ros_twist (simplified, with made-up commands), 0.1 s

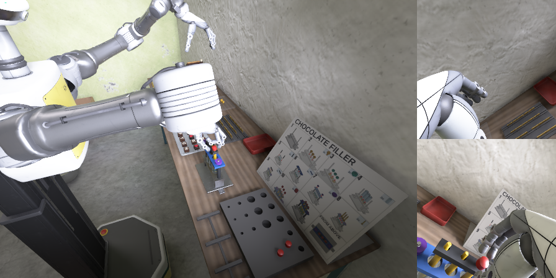R 575 -111 197, 25 -8 -97, 96 -11 25, 27, tips 15 29 134, 26 72 136, 7 72 135, -11 43 71. L 656 251 472, 0 0 -100, -100 0 0, 104, tips 9 10 133, 25 -112 135, 6 -113 135, -11 -113 131. Base. Camera 371 -698 697, 24 76 -60, 94 -33 -4

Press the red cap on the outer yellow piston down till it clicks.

right_twist: {linear: {x: 0.000, y: 0.000, z: 0.000}, angular: {x: 0.00, y: 0.00, z: 0.00}}
right_gripper: {position: 0.016}
right_thumb: {thumb_x: 0.000, thumb_y: 0.010, thumb_z: 0.000}
right_index: {index_x: 0.000, index_y: -0.013, index_z: 0.000}
right_middle: {middle_x: 0.000, middle_y: -0.012, middle_z: 0.000}
right_ring: {ring_x: 0.000, ring_y: 0.000, ring_z: 0.000}
left_twist: {linear: {x: 0.000, y: 0.000, z: 0.000}, angular: {x: 0.00, y: 0.00, z: 0.00}}
left_gripper: {position: 0.104}
left_thumb: {thumb_x: 0.000, thumb_y: 0.000, thumb_z: 0.000}
left_index: {index_x: 0.000, index_y: 0.000, index_z: 0.000}
left_middle: {middle_x: 0.000, middle_y: 0.000, middle_z: 0.000}
left_ring: {ring_x: 0.000, ring_y: 0.000, ring_z: 0.000}
cmd_vel: {linear: {x: 0.000, y: 0.000}, angular: {z: 0.00}}
